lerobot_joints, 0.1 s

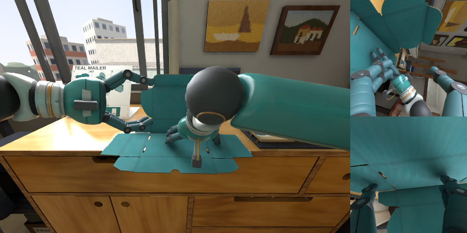R joints 60 32 -61 111 15 -92 -8, 512 -53 20, 67 -1 -74, 7 100 4, 126, tips 0 -75 145, 12 74 146, -12 74 147. L joints 53 70 -61 121 -24 -5 -86, 481 70 143, 52 -83 -21, 14 -15 98, 78, tips 0 53 145, 12 -42 147, -12 -41 147. Torso joints 465. Base. Head 0 23. Camera 198 0 230, 92 0 -39, 0 -100 0
{"right_j1.pos": 59.7, "right_j2.pos": 32.1, "right_j3.pos": -60.8, "right_j4.pos": 111.1, "right_j5.pos": 14.6, "right_j6.pos": -91.6, "right_j7.pos": -7.5, "right_grip.pos": 100, "right_thumb_x.pos": 0.0, "right_thumb_y.pos": -75.1, "right_thumb_z.pos": 145.4, "right_index_x.pos": 11.5, "right_index_y.pos": 74.3, "right_index_z.pos": 146.3, "right_middle_x.pos": -11.5, "right_middle_y.pos": 74.4, "right_middle_z.pos": 146.9, "left_j1.pos": 52.6, "left_j2.pos": 70.3, "left_j3.pos": -60.8, "left_j4.pos": 120.8, "left_j5.pos": -23.5, "left_j6.pos": -4.6, "left_j7.pos": -85.7, "left_grip.pos": 62, "left_thumb_x.pos": 0.0, "left_thumb_y.pos": 53.4, "left_thumb_z.pos": 145.2, "left_index_x.pos": 11.5, "left_index_y.pos": -41.7, "left_index_z.pos": 147.0, "left_middle_x.pos": -11.5, "left_middle_y.pos": -41.5, "left_middle_z.pos": 147.0, "t1.pos": 465.2, "forward.pos": 0.0, "left.pos": 0.0, "turn_left.pos": 0.0, "pan.pos": 0.0, "tilt.pos": 23.0}

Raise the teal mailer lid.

{"right_j1.pos": 62.2, "right_j2.pos": 30.6, "right_j3.pos": -57.3, "right_j4.pos": 104.5, "right_j5.pos": 27.3, "right_j6.pos": -92.9, "right_j7.pos": -13.0, "right_grip.pos": 93, "right_thumb_x.pos": 0.0, "right_thumb_y.pos": -66.2, "right_thumb_z.pos": 148.1, "right_index_x.pos": 11.5, "right_index_y.pos": 61.0, "right_index_z.pos": 151.0, "right_middle_x.pos": -11.5, "right_middle_y.pos": 74.3, "right_middle_z.pos": 146.9, "left_j1.pos": 64.9, "left_j2.pos": 70.8, "left_j3.pos": -76.7, "left_j4.pos": 132.1, "left_j5.pos": -9.9, "left_j6.pos": -30.2, "left_j7.pos": -90.3, "left_grip.pos": 56, "left_thumb_x.pos": 0.0, "left_thumb_y.pos": 44.6, "left_thumb_z.pos": 145.6, "left_index_x.pos": 11.5, "left_index_y.pos": -42.7, "left_index_z.pos": 147.0, "left_middle_x.pos": -11.5, "left_middle_y.pos": -42.2, "left_middle_z.pos": 146.7, "t1.pos": 464.5, "forward.pos": -0.1, "left.pos": 0.0, "turn_left.pos": 0.0, "pan.pos": -0.1, "tilt.pos": 22.8}
